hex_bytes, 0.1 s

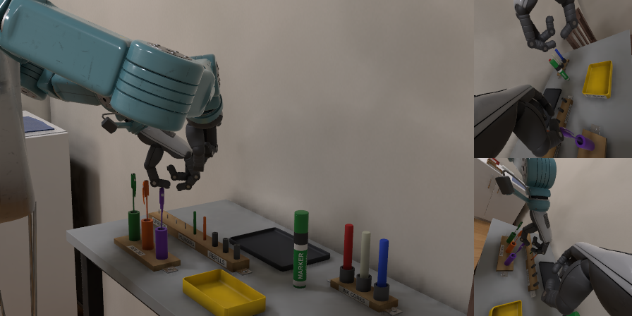R -57 376 1338, 2 99 11, 15 -11 98, 5, tips 17 32 106, 18 62 108, 6 43 74. L -121 455 1454, 0 100 0, -100 0 5, 2, tips 17 -35 103, 18 -61 108, 7 -43 74. Base. Camera 1384, 0 26 97, 100 -1 0

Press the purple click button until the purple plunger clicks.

800800800800800800F078008008008008008008008008008027FF7DF800800800EB580180F808800800800800800800800800800
